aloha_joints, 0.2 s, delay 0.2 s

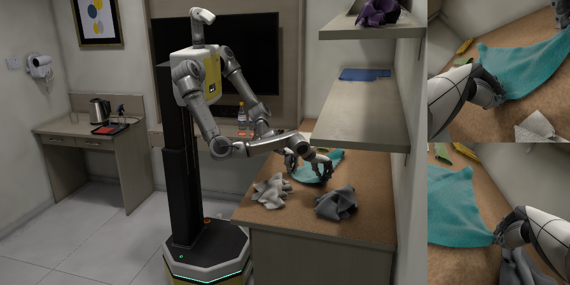R joints 28 24 -27 84 43 -55 -13, 703 -168 69, 8 7 -99, 75 66 10, 1, tips 19 51 133, 25 69 135, 6 67 135, -11 63 132. L joints 38 0 -72 76 6 -108 125, 538 -48 25, 0 0 -100, -63 -78 0, 0, tips 18 -46 134, 27 -59 135, 7 -64 136, -11 -56 132. Torso joints 865. Base. Camera 884 -1787 887, -37 85 -36, 92 38 -7
[0.661, 0.005, -1.264, 1.325, 0.097, -1.886, 2.185, 0.00, 0.018, -0.046, 0.134, 0.027, -0.059, 0.135, 0.007, -0.064, 0.136, -0.011, -0.056, 0.132, 0.491, 0.415, -0.480, 1.466, 0.742, -0.965, -0.228, 0.01, 0.019, 0.051, 0.133, 0.025, 0.069, 0.135, 0.006, 0.067, 0.135, -0.011, 0.063, 0.132, 0.865, 0.000, 0.000, 0.000]

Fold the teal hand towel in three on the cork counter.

[0.661, 0.024, -1.242, 1.397, 0.092, -1.930, 2.162, 0.00, 0.021, -0.077, 0.118, 0.022, -0.042, 0.127, 0.006, -0.053, 0.131, -0.011, -0.056, 0.132, 0.490, 0.416, -0.480, 1.466, 0.743, -0.965, -0.228, 0.00, 0.022, 0.078, 0.119, 0.023, 0.054, 0.129, 0.006, 0.056, 0.131, -0.011, 0.063, 0.132, 0.865, 0.000, 0.000, 0.000]
